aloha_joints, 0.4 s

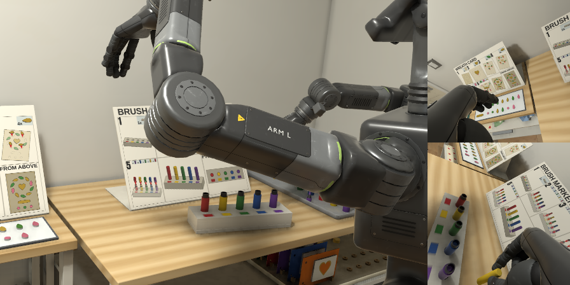R joints 108 69 -94 128 78 -60 34, 432 -212 166, 2 1 -100, 87 49 2, 0, tips 14 35 124, 16 57 126, 7 45 63, -10 43 56, -22 42 50. L joints 116 49 -61 91 -101 106 -143, 499 281 418, 0 0 -100, -100 0 0, 96, tips 15 12 123, 21 -106 124, 4 -106 125, -13 -107 122, -28 -104 102. Torso joints 237. Base. Camera -176 999 543, 55 -80 -25, -81 -58 8
[2.028, 0.852, -1.073, 1.580, -1.761, 1.852, -2.488, 1.00, 0.015, 0.012, 0.123, 0.021, -0.106, 0.124, 0.004, -0.106, 0.125, -0.013, -0.107, 0.122, -0.028, -0.104, 0.102, 1.881, 1.212, -1.647, 2.227, 1.354, -1.051, 0.592, 0.00, 0.014, 0.035, 0.124, 0.016, 0.057, 0.126, 0.007, 0.045, 0.063, -0.010, 0.043, 0.056, -0.022, 0.042, 0.050, 0.237, 0.000, 0.000, 0.000]

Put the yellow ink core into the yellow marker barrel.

[2.028, 0.853, -1.072, 1.580, -1.760, 1.853, -2.488, 1.00, 0.015, 0.012, 0.123, 0.021, -0.106, 0.124, 0.004, -0.106, 0.125, -0.013, -0.107, 0.122, -0.028, -0.104, 0.102, 1.870, 0.872, -1.612, 2.113, 1.259, -1.115, 0.841, 0.00, 0.017, 0.051, 0.119, 0.019, 0.042, 0.120, 0.007, 0.045, 0.063, -0.010, 0.043, 0.056, -0.021, 0.042, 0.050, 0.236, 0.000, 0.000, 0.000]
